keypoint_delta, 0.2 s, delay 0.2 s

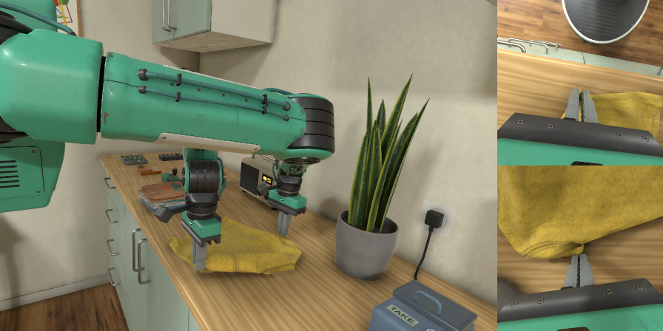R 137 403 815, 0 100 0, -66 -1 75, 2. L -83 395 603, 0 100 -1, -54 0 84, 5. Camera 436, 2 25 97, 100 -8 0

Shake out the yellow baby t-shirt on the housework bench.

R514479502497500503503500496 L507490478498499504503499497
